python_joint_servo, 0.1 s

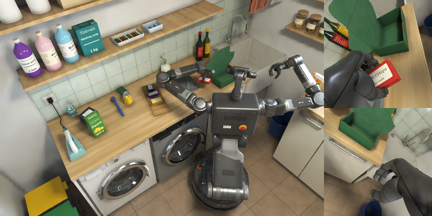R joints 83 79 -47 110 101 -84 -2, 412 -343 203, 0 0 -100, 81 58 1, 25, tips 15 27 125, 24 67 125, 6 67 125, -10 40 66, -22 39 60. L joints 121 59 -104 124 81 -64 48, 436 176 135, 0 1 -100, -92 38 1, 52, tips 15 -11 124, 21 -78 125, 4 -78 125, -12 -77 121, -28 -77 109. Torso joints 264. Base. Camera -1115 263 1401, 69 13 -72, 12 -99 -8
right.servo_j([1.441, 1.372, -0.816, 1.924, 1.764, -1.461, -0.029])
right.gripper.move(0.025)
right.move_thumb(0.015, 0.027, 0.125)
right.move_index(0.024, 0.067, 0.125)
right.move_middle(0.006, 0.067, 0.125)
right.move_ring(-0.010, 0.040, 0.066)
right.move_little(-0.022, 0.039, 0.060)
left.servo_j([2.120, 1.026, -1.818, 2.172, 1.411, -1.110, 0.829])
left.gripper.move(0.052)
left.move_thumb(0.015, -0.011, 0.124)
left.move_index(0.021, -0.078, 0.125)
left.move_middle(0.004, -0.078, 0.125)
left.move_ring(-0.012, -0.077, 0.121)
left.move_little(-0.028, -0.077, 0.109)
torso.move(0.264)
base.move(0.000, 0.000, 0.000)

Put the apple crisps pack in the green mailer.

right.servo_j([1.441, 1.372, -0.816, 1.924, 1.765, -1.460, -0.029])
left.servo_j([2.066, 0.876, -1.808, 2.011, 1.458, -1.019, 0.705])
left.gripper.move(0.037)
left.move_thumb(0.015, -0.026, 0.123)
left.move_index(0.021, -0.070, 0.124)
left.move_middle(0.004, -0.074, 0.124)
left.move_ring(-0.012, -0.075, 0.121)
left.move_little(-0.027, -0.075, 0.109)
